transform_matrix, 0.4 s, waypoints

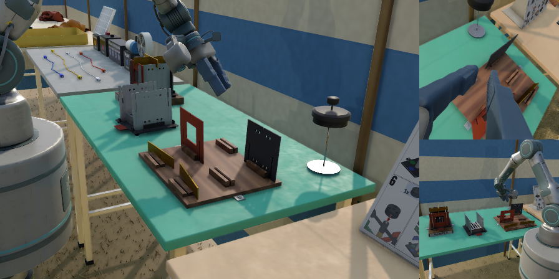R 600 101 1059, 41 -50 -76, -74 -67 5, 22. Camera 194 -995 1369, 30 88 -37, 95 -32 3
matrix: 0.537 -0.736 0.412 0.600 -0.541 -0.675 -0.502 0.101 0.648 0.047 -0.760 1.059; gripper: 0.022

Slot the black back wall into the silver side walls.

matrix: 0.206 -0.971 0.120 0.656 -0.722 -0.233 -0.651 -0.020 0.660 0.047 -0.750 1.049
